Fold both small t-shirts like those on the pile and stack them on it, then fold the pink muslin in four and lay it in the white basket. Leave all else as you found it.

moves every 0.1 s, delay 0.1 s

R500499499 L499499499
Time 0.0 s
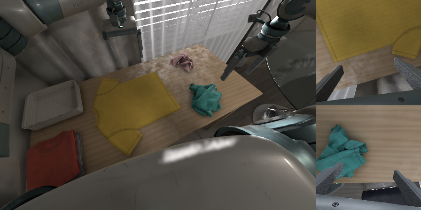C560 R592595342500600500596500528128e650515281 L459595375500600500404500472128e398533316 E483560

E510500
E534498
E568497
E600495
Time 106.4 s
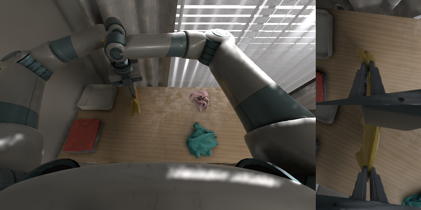C557 R465617335500600499596500526008e549555341 L457618366501600500597499526007e383564326 E500557

R506496516500490500500 L495496512501490501500
R505498509500494500500 L498498507501494501500
hold
hold
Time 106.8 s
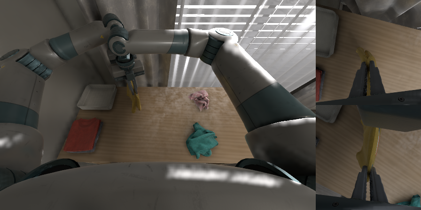C557 R467616340500600499593500537008e551554341 L455617371500600500593500536007e383563326 E500557

hold
hold
hold
R502499499 L502499499
R503499498
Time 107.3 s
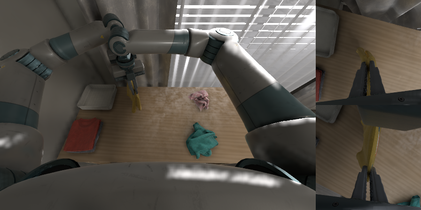C557 R467616340500600500593500537008e552554341 L455617371500600500593500537007e384563326 E500557

L502499498
hold
hold
L501499499
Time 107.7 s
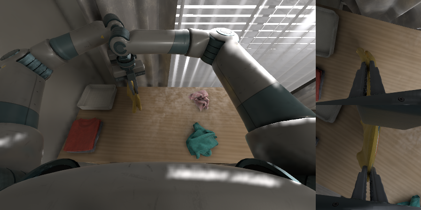C557 R467616340500600500593500537008e552554341 L455617371500600500593500537007e384563326 E500557

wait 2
B500500502
B499499504
B498499506
B498498507
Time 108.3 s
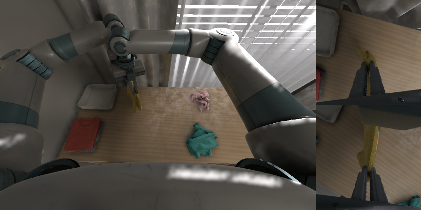C557 R467616340500600499593500537008e552554341 L455617370500600500593500537007e384563326 E500557

B498498509
R501499499 B498498511
B497498513
B497497514
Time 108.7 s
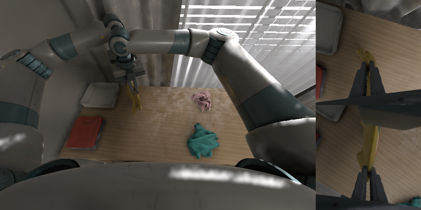C557 R467616340500600500593500537008e552554341 L455617371500600500593500537007e384563327 E500557

B497497515
B497497515
B496496516
B496496517
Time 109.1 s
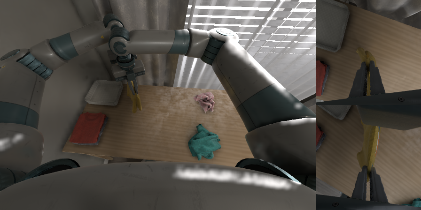C557 R467616340500600500593500537008e552554341 L455617371500600500593500537007e384563327 E500557

B496496518
B496497517
B496497517
B497497517
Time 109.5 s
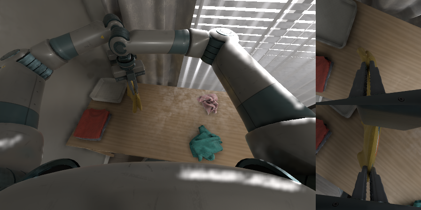C557 R467616340500600500593500537008e552554341 L455617371500600500593500537007e384563326 E500557

B497496517
B497496516
B496497514
B497498513
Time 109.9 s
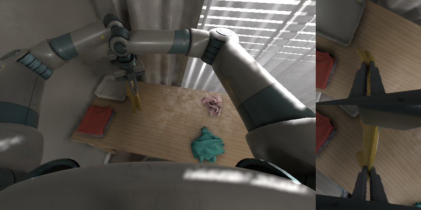C557 R467616340500600500593500537008e552554341 L455617371500600500593500537007e384563327 E500557

B497498512
B498498511
B498498509
B499498507
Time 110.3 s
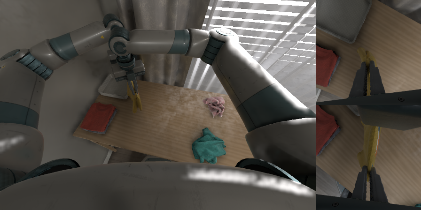C557 R467616340500600500593500537008e552554341 L455617371500600500593500537007e384563327 E500557

B499499505
hold
hold
B500500501
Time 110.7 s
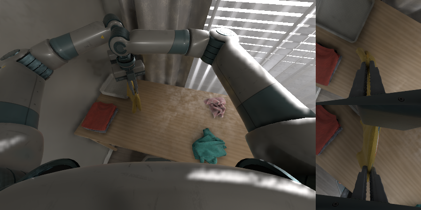C557 R467616340500600500593500537008e552554341 L455617371500600500593500537007e384563326 E500557

hold
B499499502
hold
B499499503
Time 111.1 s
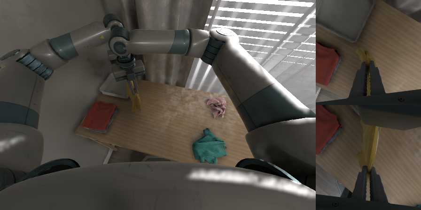C557 R467616340500600499593500537008e552554341 L455617371500600500593500537007e384563326 E500557

B499499503
B499499504
B499500504
B499499505
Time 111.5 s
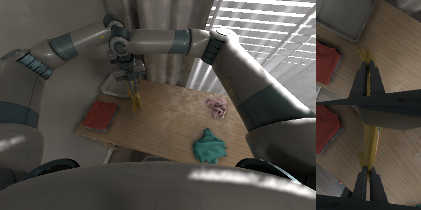C557 R467616340500600500593500537008e552554341 L455617371500600500593500537007e384563327 E500557

B499499505
B499499506
B499499506
B499498507
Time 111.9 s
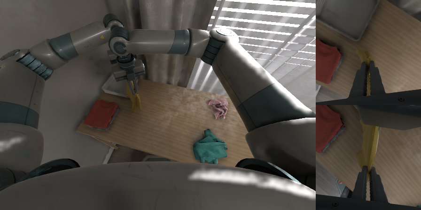C557 R467616340500600500593500537008e552554341 L455617371500600500593500537007e384563326 E500557

B498498507
B498499508
B498499508
B498498508
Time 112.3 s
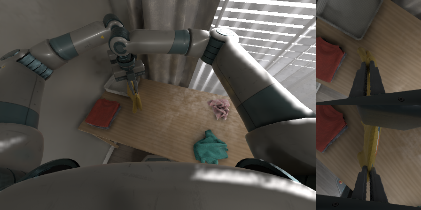C557 R467616340500600500593500537008e552554341 L455617371500600500593500537007e384563327 E500557

B498498508
B498498509
B498498509
B498498509
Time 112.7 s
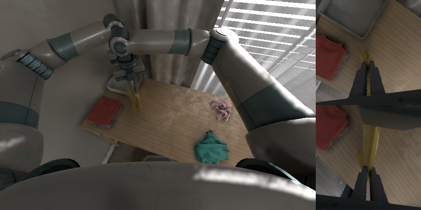C557 R467616340500600500593500537008e552554341 L455617371500600500593500537007e384563326 E500557

B501501495
B504503482
B505503479
hold
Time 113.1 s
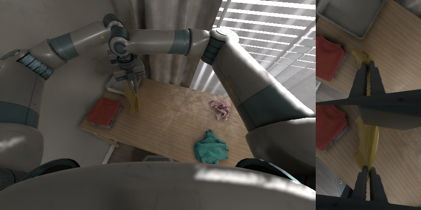C557 R467616341500600500593500537008e552554341 L455617371500600500593500537007e384563327 E500557

hold
hold
hold
hold
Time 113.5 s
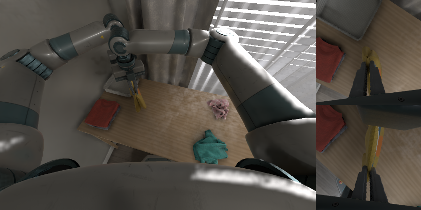C557 R467616340500600500593500537008e552554341 L455616371500600500593500537007e384563327 E500557

hold
hold
hold
hold
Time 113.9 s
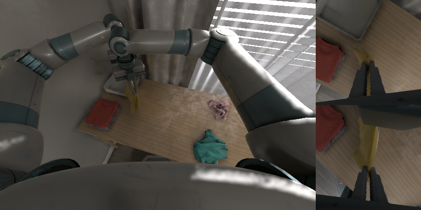C557 R467616340500600499593500537008e552554341 L455617371500600500593500537007e384563326 E500557

hold
R501499499
hold
hold
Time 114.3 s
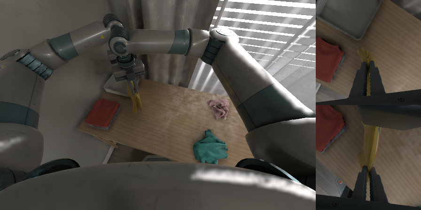C557 R467616340500600500593500537008e552554341 L455617371500600500593500537007e384563326 E500557

hold
hold
B500500498
B501501494
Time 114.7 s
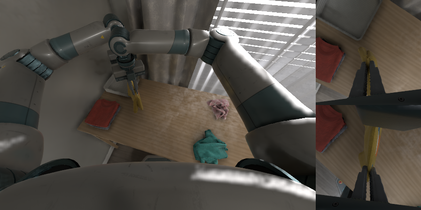C557 R467616340500600500593500537008e552554341 L455617371500600500593500537007e384563326 E500557

B502502491
B502502492
B500500501
hold
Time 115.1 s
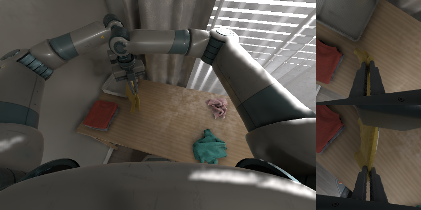C558 R467617340500600499593500537008e552554340 L455617370500600500593500537007e384563326 E500557

hold
hold
hold
hold
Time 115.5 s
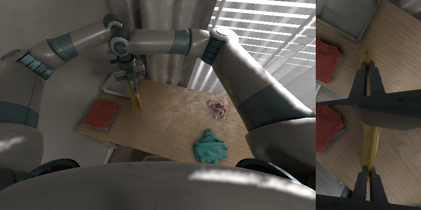C557 R467616340500600500593500537008e552554341 L455617371500600500593500537007e384563327 E500557

hold
R496499500501497501500 L494499498501497501500
R491499502502494501500 L487499498502494501500
R483500505503491502500 L476500498503490502500
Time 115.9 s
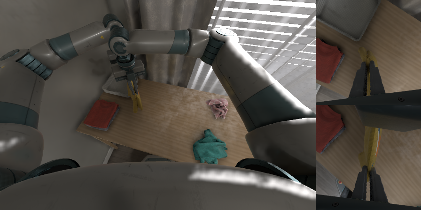C557 R466616341499600500592501538008e552554341 L454617370500600501592500538007e383563326 E500557

R478501508504488503500 L469500498503488502500
R474502509504486504500 L464501497503486503500
R474501510505485504500 L463501497504485504500
R473501510505485504500 L463501497504485504500
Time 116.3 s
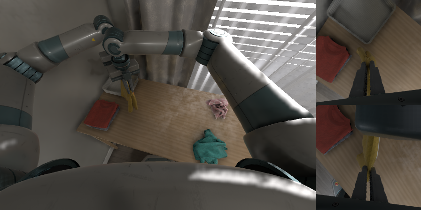C557 R459617344496600504586502551008e547554340 L443617370497600504586501551007e377563322 E500557

R474501510505485504500 L462500497504485504500
R473501510505485504500 L462500497504485504500
R473501510505485504500 L462500497504485504500
R473501510505485504500 L462501497504485503500
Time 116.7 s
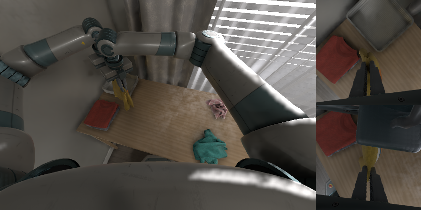C557 R449618348490599508575502566008e540555340 L430618370491599508576501565007e368563315 E500557

R470501508505485504500 L457500496504484503500
R467501507505485504500 L452500495505484502500
R499499493499503498500 L498499497500502499500 B500500500
hold
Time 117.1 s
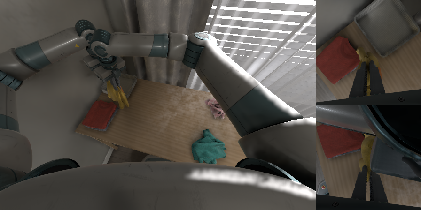C558 R439618350485598510564502577008e531556337 L422618369488599509570502572007e361563310 E500557

hold
hold
hold
L499500498
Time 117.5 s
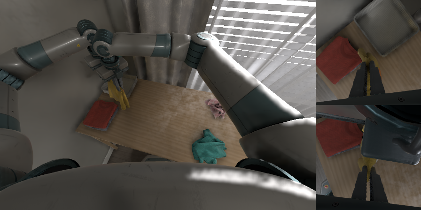C557 R443618350488599509569502572008e534556339 L424618370488599509571502571007e362563312 E500557

L502500497
L505501497
L506502498
L498501501 B500500500
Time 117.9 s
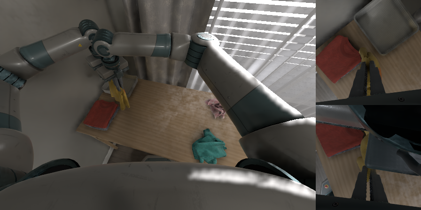C557 R444618350488599509569502572008e536556340 L426618370488599510570501571007e365563314 E500557

hold
hold
hold
hold
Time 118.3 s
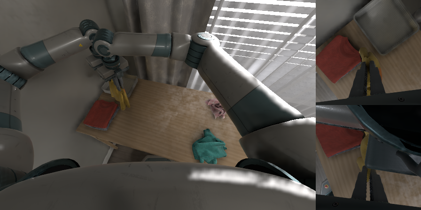C557 R444618350488599509569502572008e536556340 L426618370488599509570502571007e365563314 E500557

hold
hold
hold
hold
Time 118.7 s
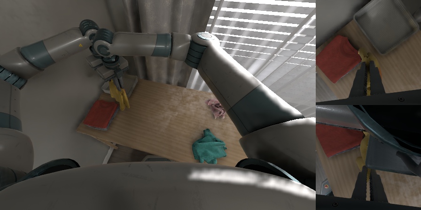C557 R444618350488599509569502572008e536556340 L426618370488599509570502571007e365563314 E500557

hold
hold
hold
hold
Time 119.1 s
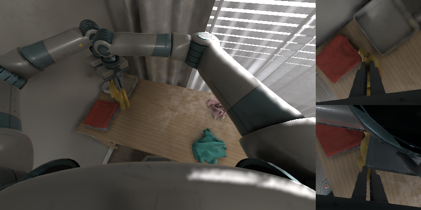C557 R444618350488599509569502572008e536556340 L426618369488599509570502571007e365563314 E500557

hold
hold
hold
hold
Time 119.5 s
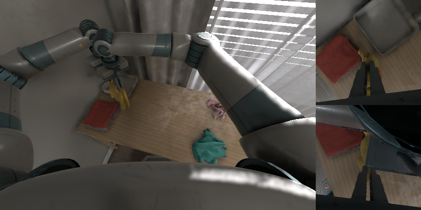C557 R444618350488599509569502572008e536556340 L426618369488599509570502571007e365563314 E500557

hold
R507500500501501500500 L506499502501500500500
R517499501501502500500 L517498504501501500500
R531499503502504500500 L533499506502503500500
R544498504502505501500 L546498508502505500500
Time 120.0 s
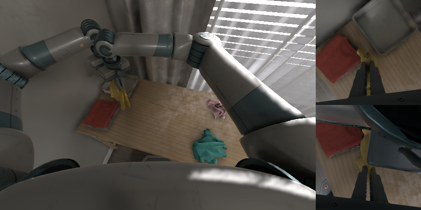C557 R448618350488599510570501571008e543557340 L430618370489599510571501570007e370564317 E500557

R553497503503505501500 L554496507503505501500e535488528
R555496503503505501500 L557496507503505501500e537485528
R553497503503506501500 L555496508503505501500
R551497503503506501500 L553498508502505500500
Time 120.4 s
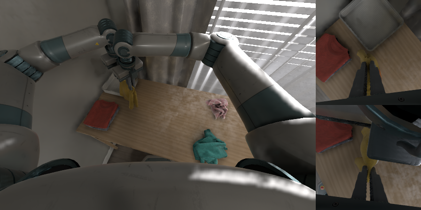C557 R465618351487598514574500567008e560557341 L448617373488598514575500566007e382560326 E500557

R550498504502506500500e550499496 L552498509503505500500
R551498504502505500500e549497495 L553498509503505500500
R552498503502505500500 L555497509503506500500
R553498503503506500500 L555497508503506500500
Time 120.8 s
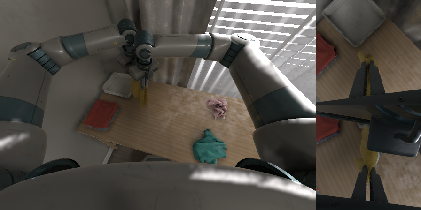C557 R483618353488598518579498562008e578557339 L466618376489598517579499561007e398560334 E500557

R552496504503506501500 L555495509503505500500
R552497504503506501500 L554497508503505500500
R551498503503506500500 L554498508503505500500
R551498503503506500500 L554498508503506500500
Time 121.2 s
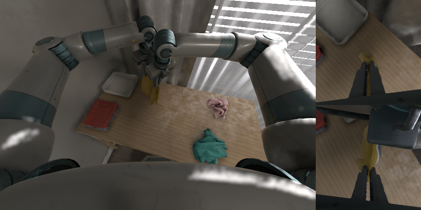C557 R498616354488597522583497556008e591556335 L482616379489597520583498556007e410558338 E500557

R551497503502505500500e548499479 L553497509503506500500
R551497504502505500500e548497477 L553497509503506500500
R551497503502506500500 L553497509503505500500
R551499503503506500500 L553498508503505500500
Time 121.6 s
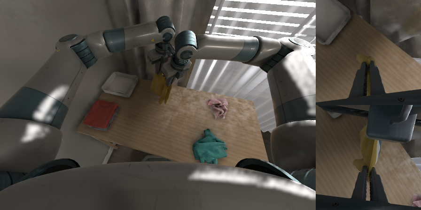C557 R516616356489596526586496551008e608556328 L501616382490597523586497551007e427558341 E500557

R551498503503506500500 L553497509503505500500
R549497503503506500500 L551497508503506500500
R542497503502505500500 L543498507503505500500
R531498502502504500500 L532498505
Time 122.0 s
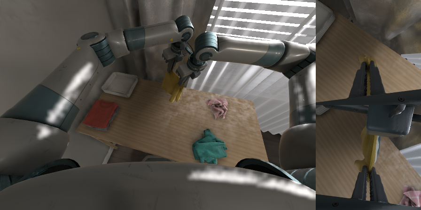C557 R534616357490595530589495544008e623556318 L520616385491596526589496545007e445557341 E500557

R518498500 L518499503502502499500
hold
hold
hold
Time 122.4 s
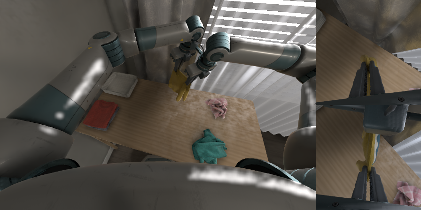C557 R542616358491594532591495541008e629556313 L528616387492596528590495542007e453556341 E500557

R499499499
hold
hold
hold
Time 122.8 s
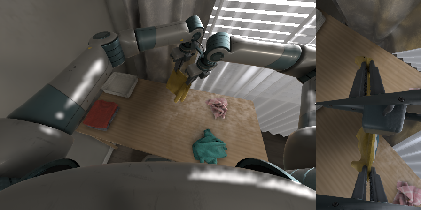C557 R543616358491594532591495541008e629556313 L529616387493596528591495542007e453556341 E500557

hold
hold
hold
hold
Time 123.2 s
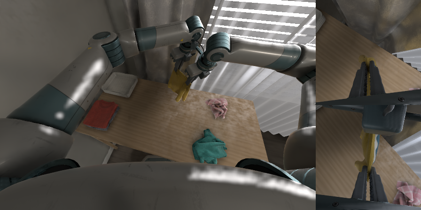C557 R543616358491594532591495541008e629556313 L529616387493596528591495542007e453556341 E500557

B500500504
B501500513
B502501524
B503502535
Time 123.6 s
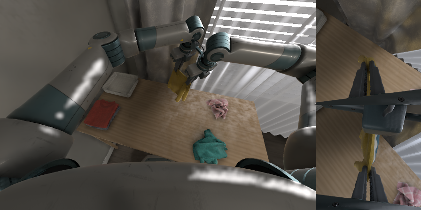C557 R542616358491594532591495541008e629556313 L528616387492596528591495542007e452556341 E500557

L497499500 B504502545
B505502554
B505502562
B505503568
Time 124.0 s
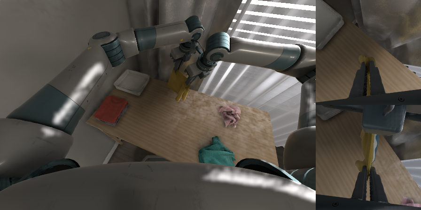C557 R542616358491594532591495541008e626556316 L528616387493596528591495542007e449556340 E500557

B505503573
B506503577
B506503579
B506503579
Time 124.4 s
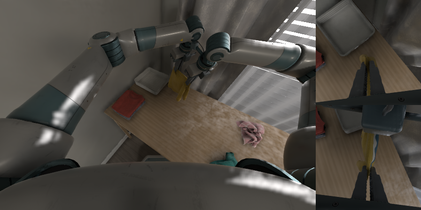C557 R542616358491594532591495541008e629556313 L528615387493596528591495542007e452556341 E500557

B506503578
B506503576
B506503571
B505502565
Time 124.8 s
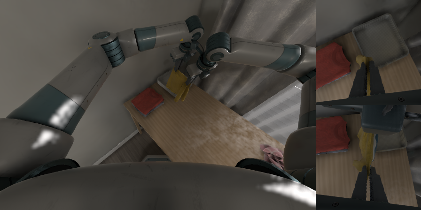C557 R542616358491594532591495541007e629556312 L529616387493596528591494542007e453556340 E500557

B505502558
B504502550
B503502541
B502501531
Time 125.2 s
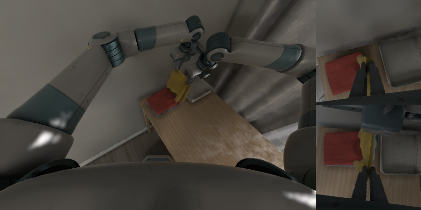C557 R543616358491594532591495541007e630556312 L529615387493596528591494542007e453556340 E500557

B502500519
B501500508
hold
hold
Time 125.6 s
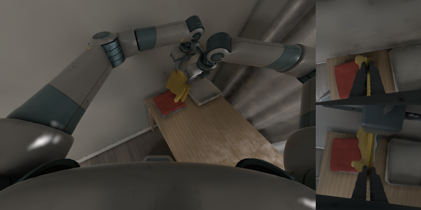C557 R543616358491594532591494541007e630556312 L529615387493596528591494542007e453556340 E500557

hold
hold
hold
hold
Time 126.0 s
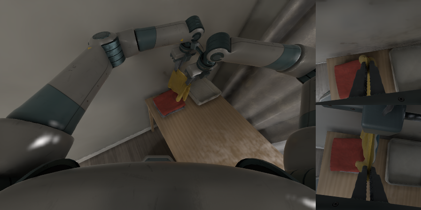C557 R542616358491594532591495541007e629556313 L529615387493596529591495542007e453556341 E500557

hold
hold
hold
hold
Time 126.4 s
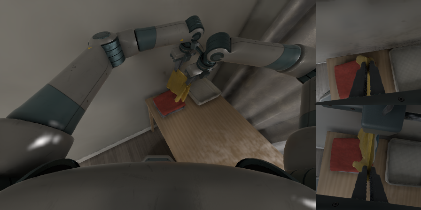C557 R543616358491594532591495541007e629556313 L529615387493596528591495542007e453556341 E500557

hold
hold
Le504512499
Le504525497
